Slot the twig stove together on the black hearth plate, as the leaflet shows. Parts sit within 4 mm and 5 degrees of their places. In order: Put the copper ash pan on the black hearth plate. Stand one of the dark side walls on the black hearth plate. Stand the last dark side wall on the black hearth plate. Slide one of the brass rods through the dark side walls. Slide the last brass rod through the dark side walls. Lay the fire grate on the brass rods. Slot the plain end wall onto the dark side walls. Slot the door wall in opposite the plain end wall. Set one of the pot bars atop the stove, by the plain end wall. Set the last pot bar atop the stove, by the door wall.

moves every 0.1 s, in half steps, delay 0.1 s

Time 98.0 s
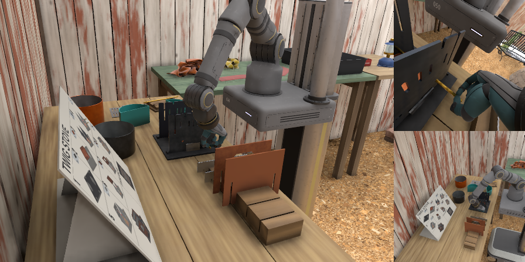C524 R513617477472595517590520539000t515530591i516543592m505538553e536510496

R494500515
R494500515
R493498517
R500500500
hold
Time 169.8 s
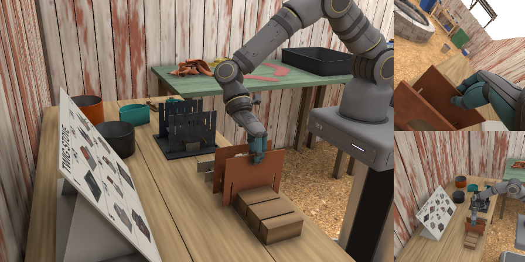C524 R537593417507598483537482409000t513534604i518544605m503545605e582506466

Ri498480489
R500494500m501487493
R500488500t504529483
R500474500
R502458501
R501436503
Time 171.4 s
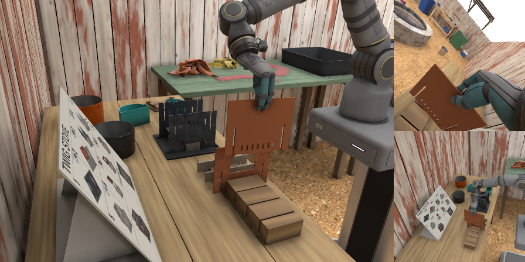C524 R537559417507598483537482409000t513535604i517545605m501543605e593495470

R500496500
hold
hold
hold
R493480512500506500500
R482464527500512500500
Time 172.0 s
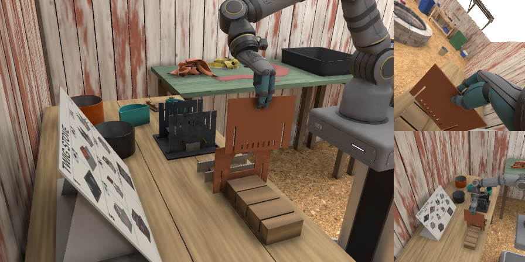C524 R537558417507598483536482408000t513535604i517545605m501543605e593495470

R467458548499524502500e514488513
R453466568500534500500t503530482i499479488m503488492
R445476579500542500500
R439484585500546500500
R438488587500546500500
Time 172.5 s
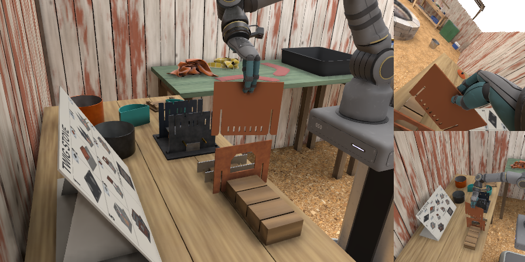C524 R529552428503598482517482403000t513535604i517544605m504543605e595493473

R440492588500546500500t503530483m500489494
R441494586500546500500
R440494588500546500500
R439494585500546500500
R438496587500546500500
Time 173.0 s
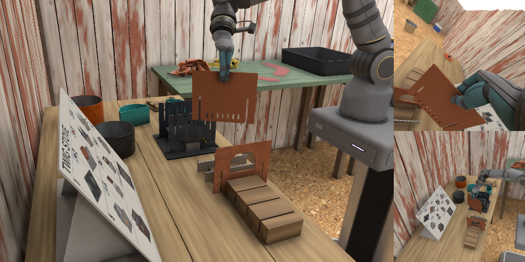C524 R515551447497598482482482403000t513535604i517544605m507544605e595493478

R439496585500546500500i499480489
R441496586500546500500
R441496586499546502500
R439498585499546502500
R439498585500546500500t503530482i499481489m497488492
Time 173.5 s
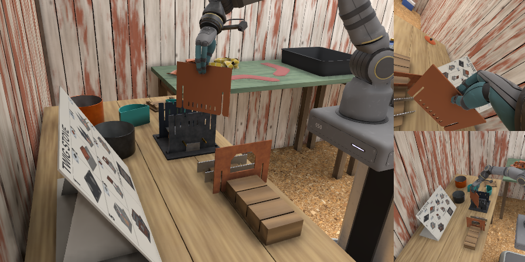C524 R503551464492598484452482414000t513534604i517544605m507544605e592494482

R439500585500546500500
R439502585500546500500
R441502586500546500500e474520505
R440504583500546500500
R441508581500546500500
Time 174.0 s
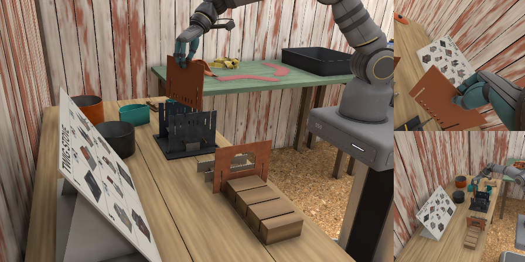C524 R490552482488598487427482434000t512535604i517544605m505544605e586498484

R443516578501544503500
R450524570501538503500
R464530551501528503500
R480534530500516500500
R493524512500508500500
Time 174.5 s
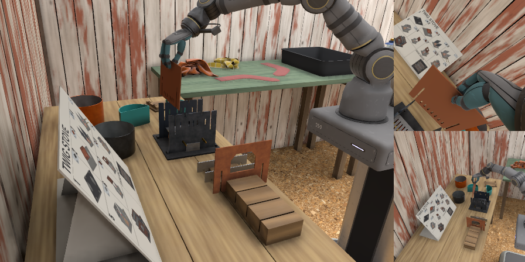C524 R481558495484598490414481453000t512535604i517544605m505544605e581503486

R498512503t505530482
hold
hold
hold
R502496501
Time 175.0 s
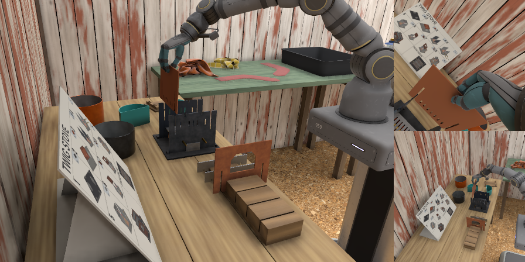C524 R480560495484598491413482455000t513535604i517544605m505544605e581504486

hold
hold
R503496499
hold
hold
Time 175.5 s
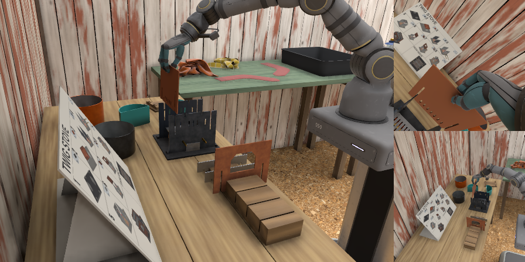C524 R480560495484598491413481455000t513535604i517544605m505544605e581504486

hold
hold
R502498501500506500500
R504502500498510499500
R504510500498510499500
R503520499
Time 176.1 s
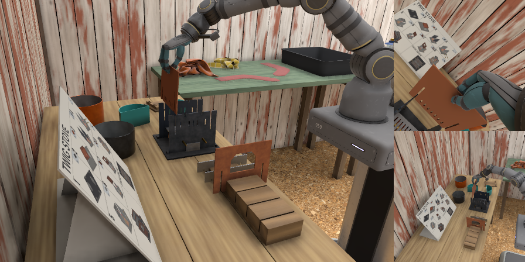C524 R481561495484598491411482458000t513535604i517544605m505544605e582503485

R502536501499504502500
R502550501
R502566501
R503574499
R502570501
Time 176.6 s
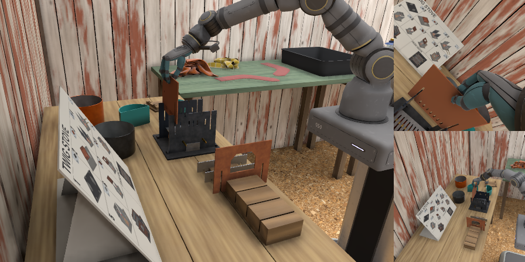C524 R481570495483598491411481460000t513535604i517544605m505544605e581504486

R500554500
R500542500
R500536500
R500536500
R500540500
